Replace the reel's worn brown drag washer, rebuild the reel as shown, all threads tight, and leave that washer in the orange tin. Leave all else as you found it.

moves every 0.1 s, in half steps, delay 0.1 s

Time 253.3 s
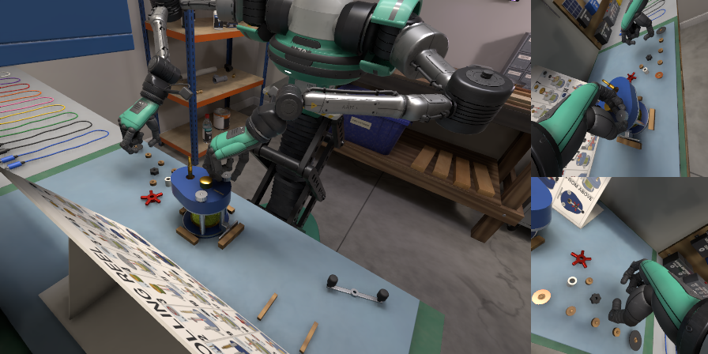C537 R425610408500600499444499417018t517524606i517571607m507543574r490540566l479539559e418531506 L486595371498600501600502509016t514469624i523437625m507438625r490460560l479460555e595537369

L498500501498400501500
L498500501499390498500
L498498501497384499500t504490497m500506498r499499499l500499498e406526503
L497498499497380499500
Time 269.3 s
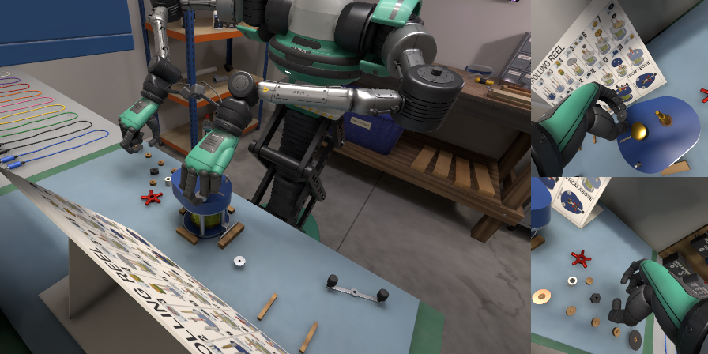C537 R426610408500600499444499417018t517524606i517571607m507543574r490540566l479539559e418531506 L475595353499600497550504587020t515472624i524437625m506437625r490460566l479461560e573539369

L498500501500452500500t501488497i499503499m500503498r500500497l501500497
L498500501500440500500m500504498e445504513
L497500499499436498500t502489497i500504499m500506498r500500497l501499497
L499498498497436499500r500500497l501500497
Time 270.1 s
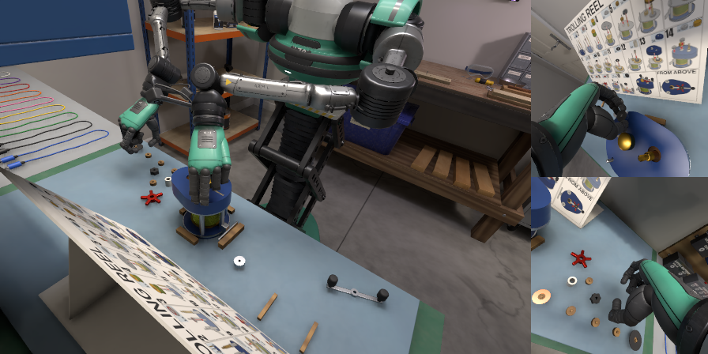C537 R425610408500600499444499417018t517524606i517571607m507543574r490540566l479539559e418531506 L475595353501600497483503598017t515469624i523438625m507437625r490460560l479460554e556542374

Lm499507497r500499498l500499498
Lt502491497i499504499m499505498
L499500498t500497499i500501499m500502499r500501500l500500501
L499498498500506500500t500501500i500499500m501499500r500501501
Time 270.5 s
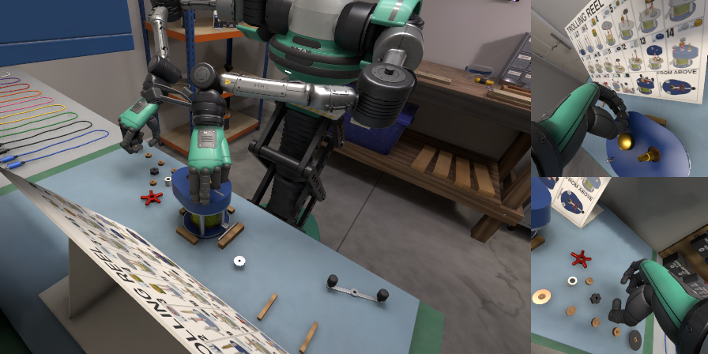C537 R426610408500600499444499417018t517524606i517571607m507543574r490540566l479539559e418531506 L475595353501600497483503598017t515469624i523438625m506437625r490459557l479460552e556542374

L499496498500548500500t500501500i500498500m501498500r500500501e544486480
L499492498500594500500t500501500i500498500m500498500
L504494500500616500500t500502500i500497500m500497500e606478469
L504494500501618502500t500502500i500497500m500497500
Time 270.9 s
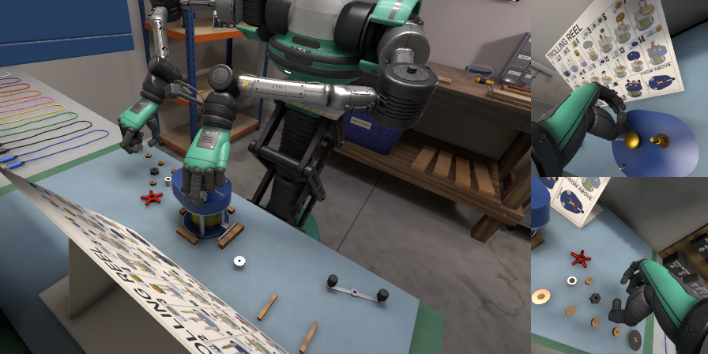C537 R425610408500600499444499417018t517524606i517571607m507543574r490540566l479539559e418531506 L474594353500600497528503596022t515473625i524436625m507435625r491459559l479460553e564540371

L504496500503610501500
L503500501503600501500r500500502l500500502e559478492
L501500502503592501500i500499500r500500504l501501503
L499498498501584504500r500501504l501502503
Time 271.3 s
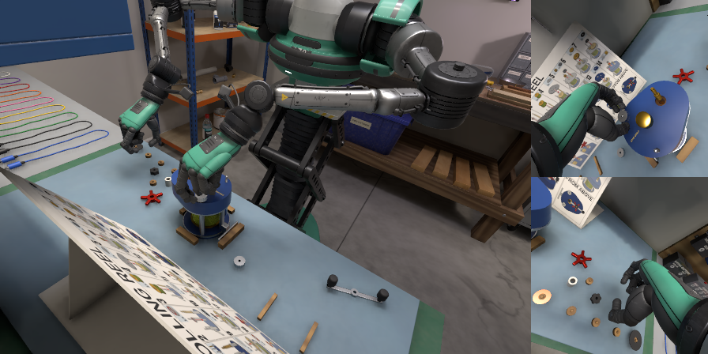C537 R426610408500600499444499417018t517524606i517571607m507543574r490540566l479539559e418531506 L475594353499600498583502556026t515474625i523433625m507433625r491459559l478460554e581536368

L501496497501580504500r500501503l501501503
L503498497501578502500l500500502
L500500500503580501500r500500502
L498502501503584501500m499500500l500500501
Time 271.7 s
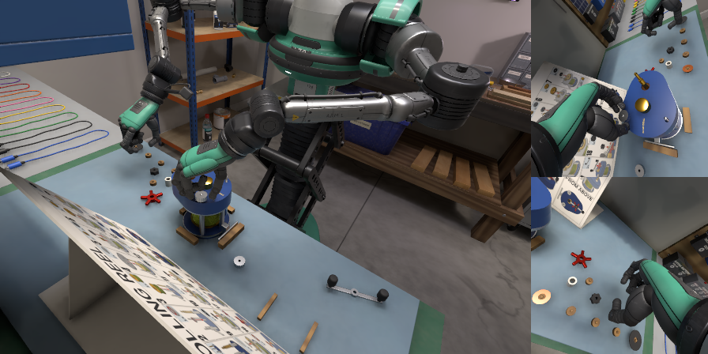C537 R426610408500600499444499417018t517524606i517571607m507543574r490540566l479539559e418531506 L475594353497600499600502492027t515474625i523433625m507433625r491461564l479462558e582536368

L497504499503586501500r499500502l500499501e431540516
L499504498501590502500r499499501
L500506500500590500500
L500502500500562500500
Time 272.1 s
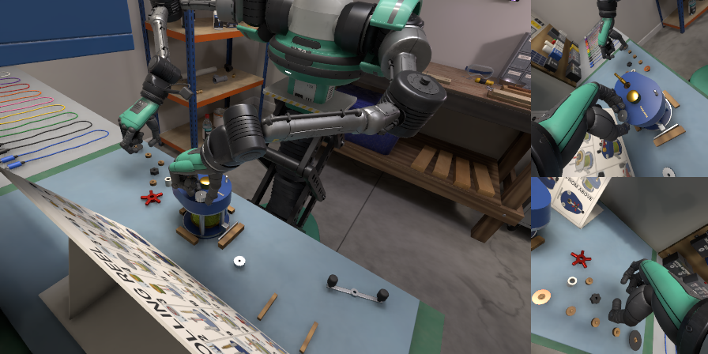C537 R425610408500600499444499417018t517524606i517571607m507543574r490540566l479539559e418531506 L475595352497600502575504433027t515474625i523433625m506433625r490460566l479461559e568543371

hold
hold
hold
hold
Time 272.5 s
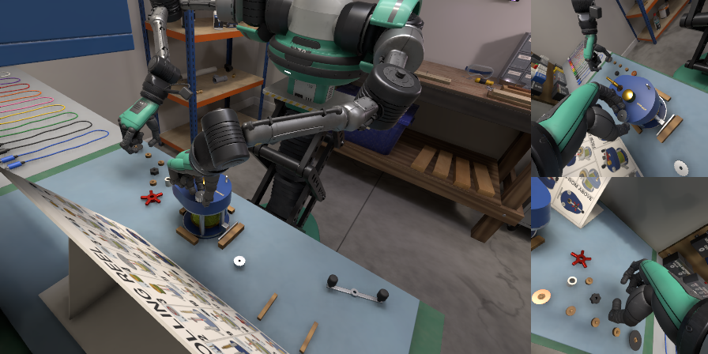C537 R426610408500600499444499417018t517524606i517571607m507543574r490540566l479539559e418531506 L475595353497600503561504421027t515474625i523433625m506433625r490460566l479461559e558542373

hold
L499502503499502498500t500494500i500504500m500505500
L499504503
L501502502t500494500i500504500m500505500
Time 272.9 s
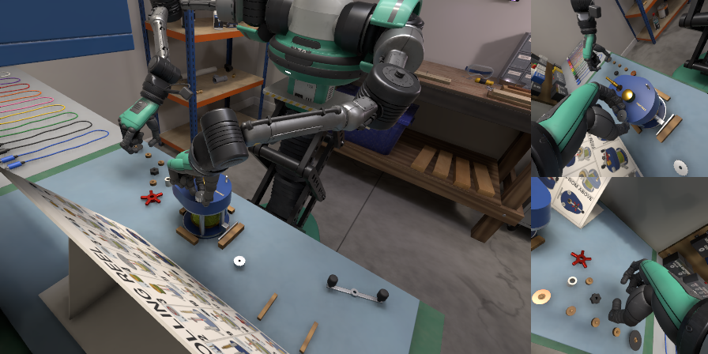C537 R425610408500600499444499417018t517524606i517571607m507543574r490540566l479539559e418531506 L475595353498600503561503420025t515473625i524434625m506434625r490460566l479461559e558542374

L501500502500494500500t500498499i500499500m501500500
L501500502499460498500t501494498i500501500m500501499
L501500502499422498500t501489497i500503499m500503498r500500497l500500497e600506476
L503500501498406501500t502486496i499505499m500505498l501500497
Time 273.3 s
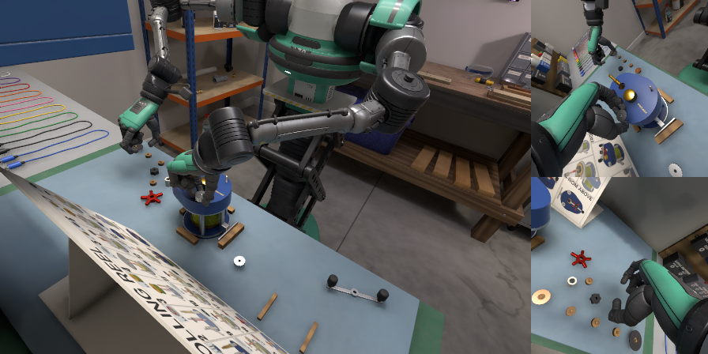C537 R425610408500600499444499417018t517524606i517571607m507543574r490540566l479539559e418531506 L475596353499600502575502434019t514470624i524436625m506437625r490460565l479461559e562543372

L501498504499408503500r500500497
L500498504501412502500i499505499m500506498r500500497l501499498
L498498505501416502500l500500498
L498498505499418503500r500500497l500500498
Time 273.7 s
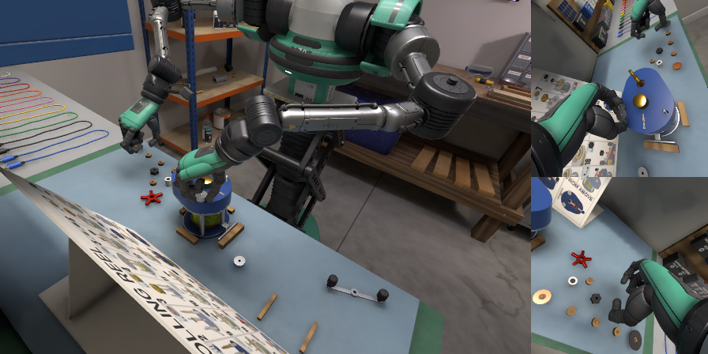C537 R426610408500600499444499417018t517524606i517571607m507543574r490540566l479539559e418531506 L475596353498600500600502494017t514469624i523437625m507437625r490460561l479460555e580541369

L500498504498418501500r500499497l500500498
L497498503500414500500
L496498501498408501500r500499498l500499498
L496498501498400501500
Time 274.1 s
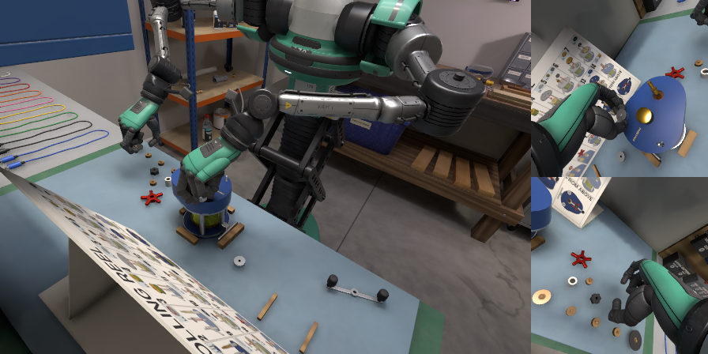C537 R426610408500600499444499417018t517524606i517571607m507543574r490540566l479539559e418531506 L475596353498600500585502553017t514469624i524437625m507437625r490459558l478460553e583539368

L496498501498390501500
L496496500497382499500t504488497r500499499l500499499
L496496500497378499500e387514530
L496496500497396499500t502492498i500503499m500504499
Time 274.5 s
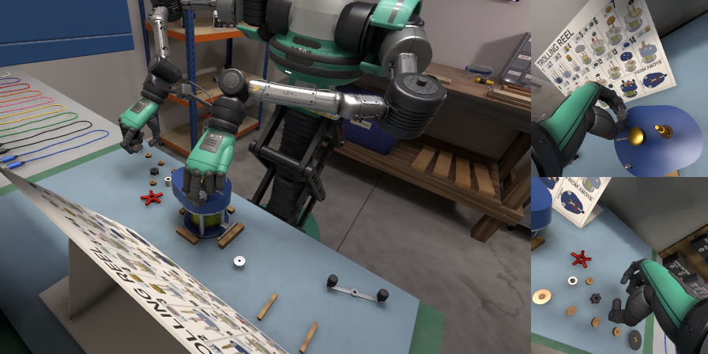C537 R426610408500600499444499417018t517524606i517571607m507543574r490540566l479539559e418531506 L475596353499600499519502598017t514469624i524437625m507437625r490458557l478459552e569544371

L497496499497442497500t500498500i500501500m500501500r500501500l500501500
L500496500499500498500t499500500i500499500m500499500r500501501l500501501
L500492500500560500500t500501500i500498500m500498500
L502492499500602500500t500502500i500497500m500498500e591480468
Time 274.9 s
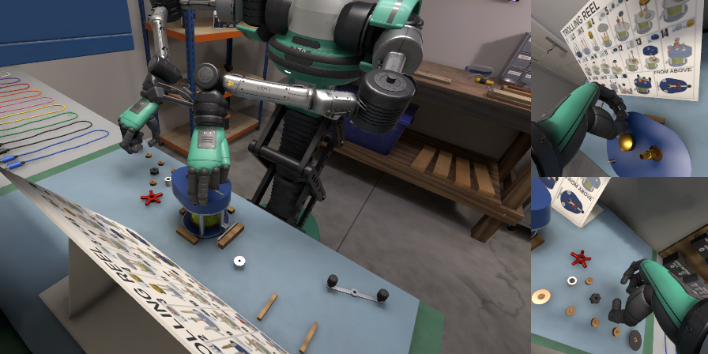C537 R425610408500600499444499417018t517524606i517571607m507543574r490540566l479539559e418531506 L475595353500600498494502600020t513470625i524436625m507436626r490459557l478459552e557545374

L504494499500618500500i500497500m500497500e602476470
L503496501500618500500t500502500
L503498501501608502500t501502500r500500503l501501502e577484489
L502498499501600502500r500500504l501501504e551474493
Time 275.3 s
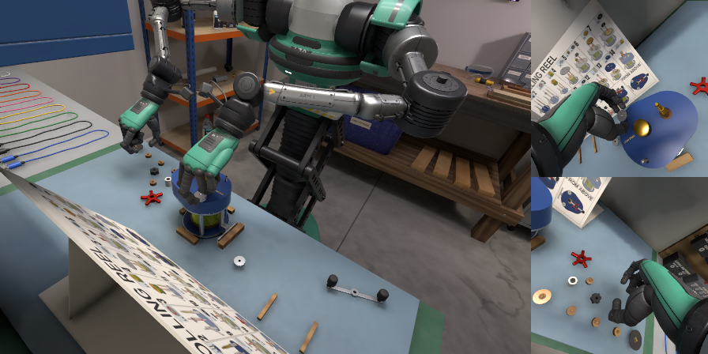C537 R426610408500600499444499417018t517524606i517571607m507543574r490540566l479539559e418531506 L475594353499600498570502571025t513472625i524433625m507433626r490459558l478459552e576541369

L501498497503592501500t501501500r500501503l501501503
L500498496503584503500r500500502
L501498497501582504500t501500500r500500502l500500502
L501500497501582502500r500500502
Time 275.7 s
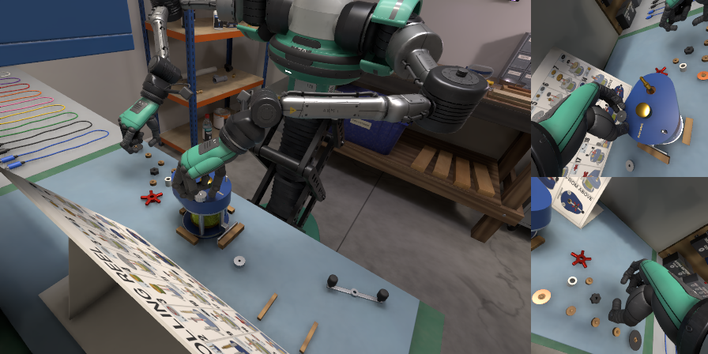C537 R426610408500600499444499417018t517524606i517571607m507543574r490540566l479539559e418531506 L475594353498600499598502521026t514474625i524433625m507433626r490460561l479461556e583538368

L499502498503584501500r500500502l500500502
L499502498503586501500r500500502l500500502
L499504498500592500500r500500502
L499506498500596500500r500500502
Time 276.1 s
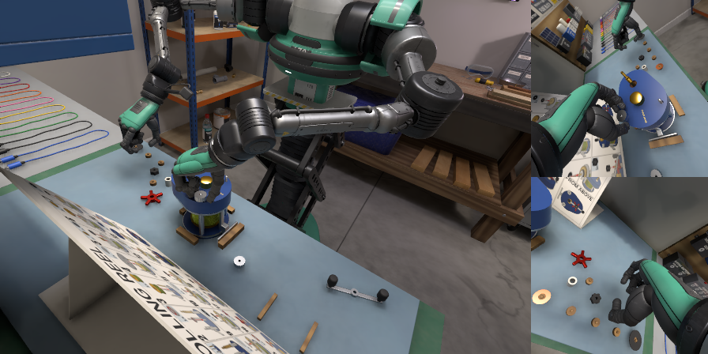C537 R426610408500600499444499417018t517524606i517571607m507543574r490540566l479539559e418531506 L475595353498600501592502460026t515474625i524433625m507433626r490459564l478461558e575542369

L498504501500574500500t500494500i500505500m500506500
L499500503500536500500
Lt500495500i500505500m500505500
L502498499500502500500t500496499i500500499m500501499
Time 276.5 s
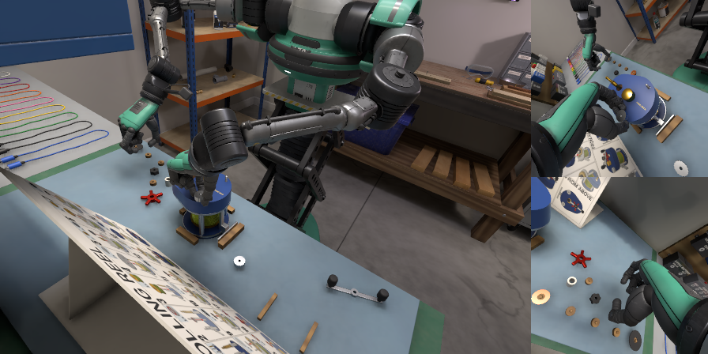C537 R425610408500600499444499417018t517524606i517571607m507543574r490540566l479539559e418531506 L475596353498600502561503421019t515471625i524436625m507437626r490460566l478461559e558542374

L502500499499478498500t501492497i499502499m499502498r500500498l501500498e530498488
L500500500499438498500t501489496i499504498m499505497r500500497
L503498501500412500500l501500497
L503498503501408502500t501489497i499505499r500500497
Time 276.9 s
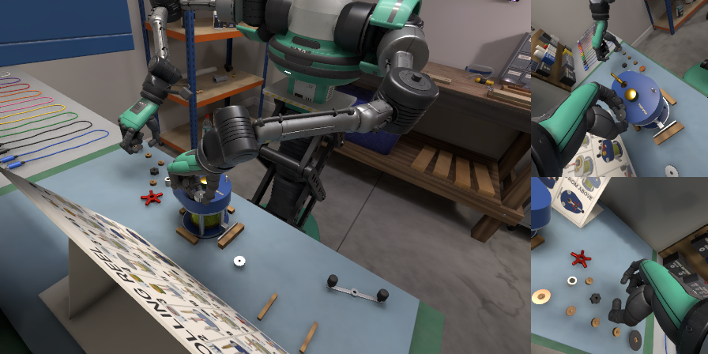C537 R425610408500600499444500417018t517524606i517571607m507543574r490540566l479539559e418531506 L475596353499600501581502441017t515469624i524437625m506437625r490460564l479461557e565542371

L501498504499410503500r500500497l500500498e577478487
L499498503498414501500t502490497m500505498l500500498
L499498503500418500500r500500497l500499498
L499498503500420500500e516492498
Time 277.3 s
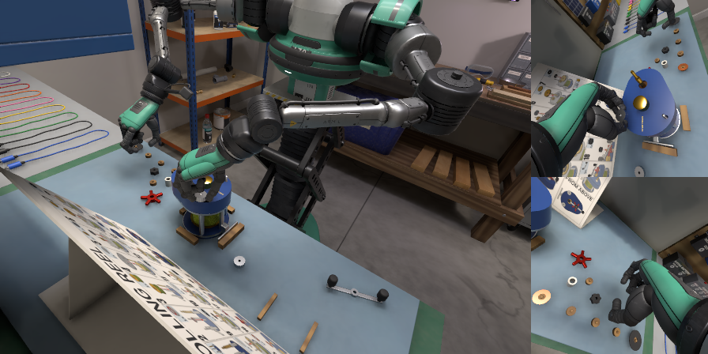C537 R426610408500600499444499417018t517524606i517571607m507543574r490540566l479539559e418531506 L475596353498600500600502502017t514469624i523437625m506437625r491460561l479460555e581539368

L501498502498416501500r500499497l500499498
L498496501498410501500
L498496501497404499500
L497496499497396499500r499499499l500499498
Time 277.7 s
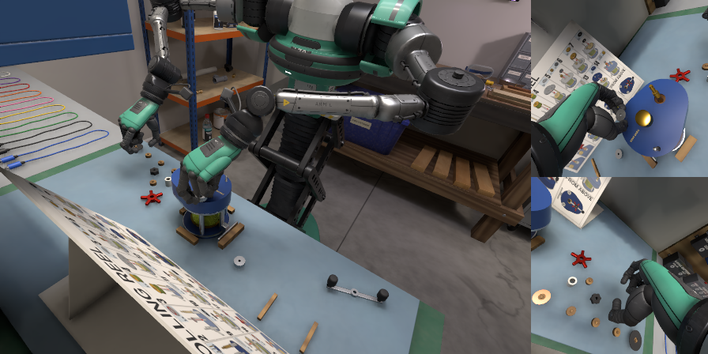C537 R426610408500600499444499417018t517524606i517571607m507543574r490540566l479539559e418531506 L475596353498600500585502553017t514468624i523437625m506437625r491459558l479459552e582538368

L497496499497386499500e413510513
L497496499497380499500
L497496497497380497500t502492498r500499499
L497496499497418497500t501496499i500502499m500502499
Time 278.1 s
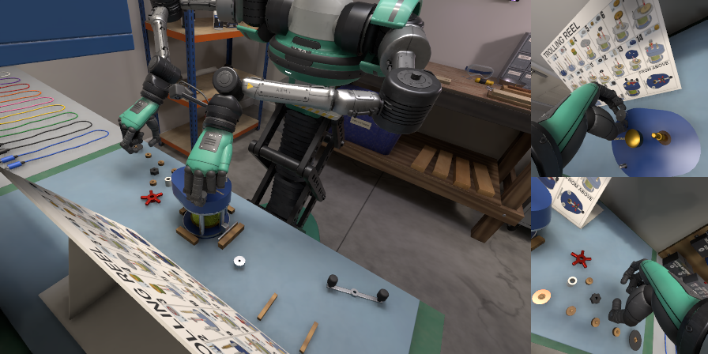C537 R426610408500600499444499417018t517524606i517571607m507543574r490540566l479539559e418531506 L475596353498600498509502600017t514469624i523437625m506437625r490458557l478458551e566542371

L500496500t500499500i500499500m500499500r500501500
L502492499499532498500t500501500i500498500m500498500r500501501e525486488
L502490499500586500500i500497500m500498500l500500501e576476470
L504492499502614499500t500502500i500497500m500498500e602478468
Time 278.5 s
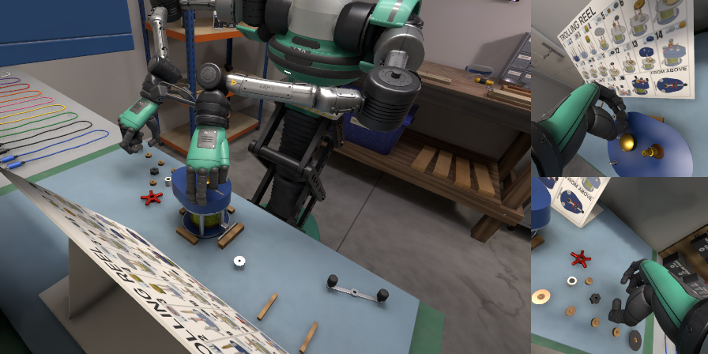C537 R425610408500600499444499417018t517524606i517571607m507543574r490540566l479539559e418531506 L474595353500600497494503600020t514471624i523436625m506436625r490459557l478458551e559543373

L504496500502620499500e601484477
L503498501500614500500m500499500
L502500499501604502500t501501500m500499500r500500502l500500501e564480492
L502500499501596502500l501502505
